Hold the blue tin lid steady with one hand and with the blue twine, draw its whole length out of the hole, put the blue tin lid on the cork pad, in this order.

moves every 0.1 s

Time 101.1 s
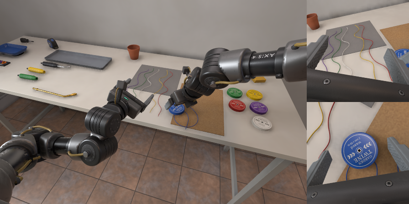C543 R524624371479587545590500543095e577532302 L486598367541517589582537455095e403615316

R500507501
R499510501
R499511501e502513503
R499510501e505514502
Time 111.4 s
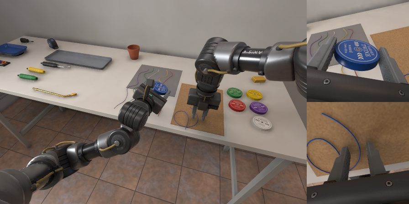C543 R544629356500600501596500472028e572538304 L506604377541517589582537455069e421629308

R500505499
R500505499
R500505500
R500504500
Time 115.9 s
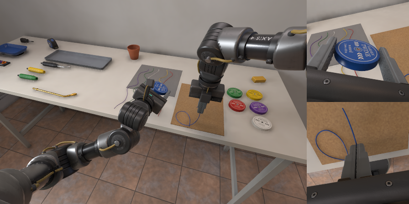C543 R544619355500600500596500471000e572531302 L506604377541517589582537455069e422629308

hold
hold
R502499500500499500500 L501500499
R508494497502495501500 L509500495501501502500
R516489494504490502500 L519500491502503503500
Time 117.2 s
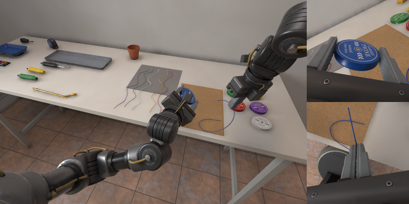C543 R568602346488598516596507528000e606516285 L534604363551514585566557451069e445632305

R525483488507481503500 L533500485504505506500e524498498
R525485486506482503500 L533500484504505506500e524497497
R524486484506482503500 L533500484504505506500e523497497
R522488483506481502500 L533500484504505506500e523496497
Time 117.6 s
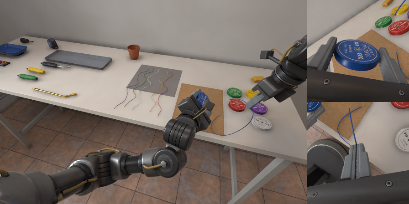C543 R578596340479595522585506553000e620514272 L548604357555514582558565450069e455631304

R520491482506481502500 L533500484504505506500e522496497
R518494481506482502500 L533500484504505505500e522495497
R515497483505486502500 L533500484505505506500e522495497
R510498488503489502500 L532500484504505506500e521494497
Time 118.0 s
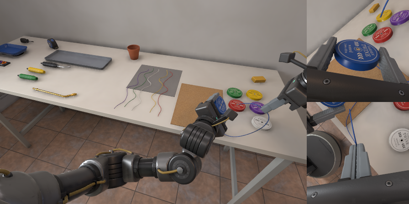C543 R585594333472593524570503571000e630514261 L562604351560513579548573451069e465629303

R505498494 L526500487503504505500e517495498
R501499498500498500500 L518500491502503503500e512496499
L509500495
hold
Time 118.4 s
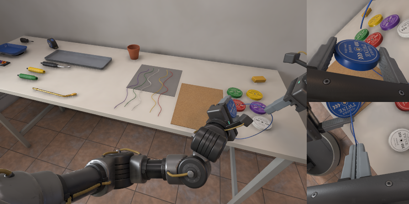C543 R586593332471593523568503574000e632514259 L568604347562514577544576451069e471628302

hold
hold
hold
R496502500
R492504499
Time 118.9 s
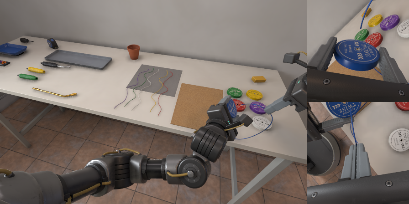C543 R585594332471593523568503573000e631514259 L568604347562514577544576451069e471628302

R489506498
R489506498e498499503
R490505498
R492504498
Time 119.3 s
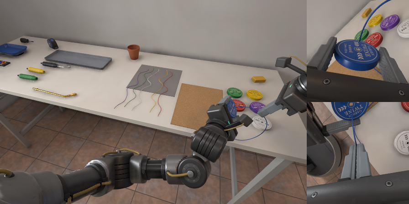C543 R581596331471593523568503573000e630515261 L568604347562514577544576451069e470628302

hold
hold
hold
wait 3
R499501501
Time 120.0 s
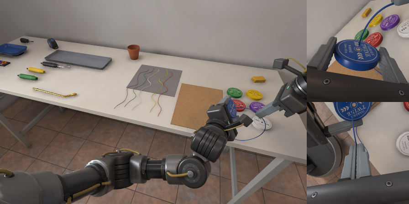C543 R580597331471593523568503573000e630515261 L568604347562514577544576451069e470628302

R498503502
R498503502
R499503503
R499502503
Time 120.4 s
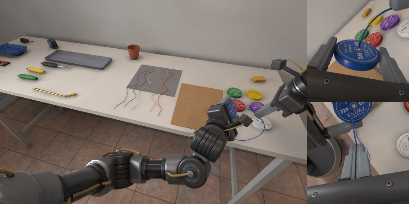C543 R580598332471593523568503573000e630516262 L568604347562514577544576451069e470628302

R500503503
R500502503
R499503503
R497503503
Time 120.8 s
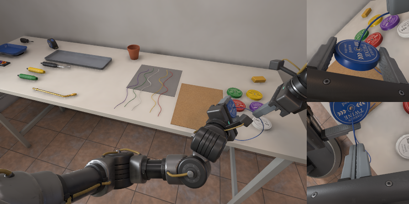C543 R580599333471593523568503573000e629516264 L568604347562514577544576451069e470628302

R496504502
R497502501
R498501500
hold
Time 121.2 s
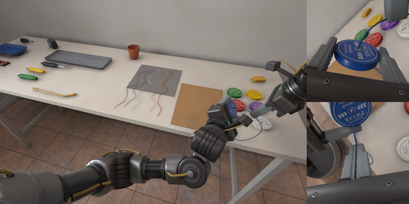C543 R579600334471593523568503573000e629517265 L568604347562514577544576451069e470628302

hold
hold
R498502503501498500500
R497504506501496500500
R495506508501495500500
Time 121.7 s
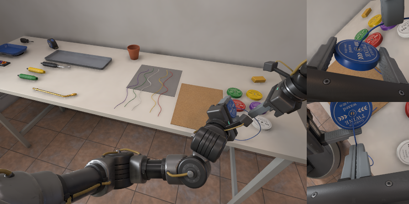C543 R578602335470593523565503576000e628518266 L568604347562514577544576451069e470628302

R494507509501494500500
R492506509501494500500
R492505509501494500500
R492504509501494500500
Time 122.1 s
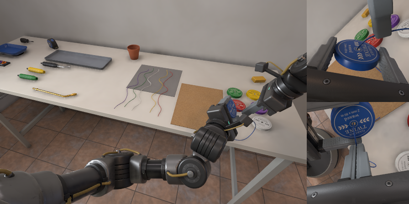C543 R575604339468592521558502581000e626519270 L568604347562514577544576451069e470628302

R491503509501495500500
R490502508501495500500
R490502508501495500500
R492501506501496500500
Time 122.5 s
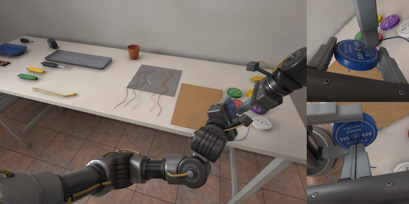C543 R571605342466592520552501585000e622520274 L568604347562514577544576451069e471628302

R495501505501497500500
R497500502
R499500501500499500540
hold
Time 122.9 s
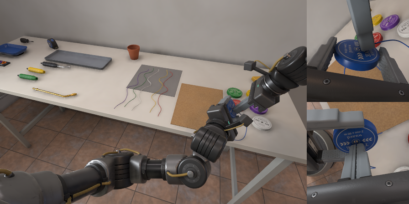C543 R570605343466592519550500587005e621520276 L568604347562514577544576451069e470628302

hold
hold
hold
hold
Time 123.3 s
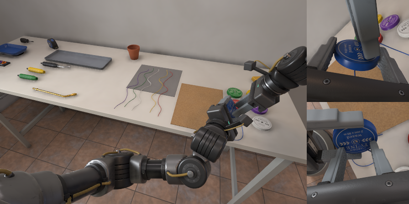C543 R570605343466592519550500586040e621521276 L568604347562514577544576451069e470628302

R500498499500501500515
R500492499
R500484500500500499506
R497477502497501496500
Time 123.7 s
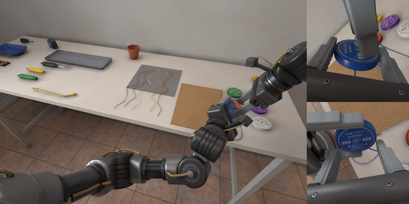C543 R570601343467592519551500586060e621519275 L568604347562514577544576451069e470628302

R493474504494502491500
R490476507491503487500
R488481508490504485500 L498500500501500501500
R486485510489505484500 L499500500503501504500
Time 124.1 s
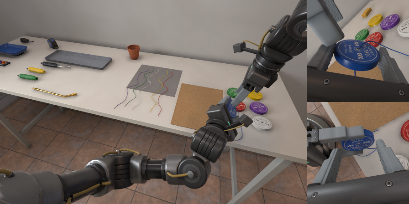C543 R566592346485598509555501583060e605509281 L568604347562514577543577452069e471628302

R484488512489505484500 L500499500505501507500
R481493515490505484500 L500499501507502509500
R480497516490504485500 L500500500508502510500
R482500514492503487500 L499500500508502510500
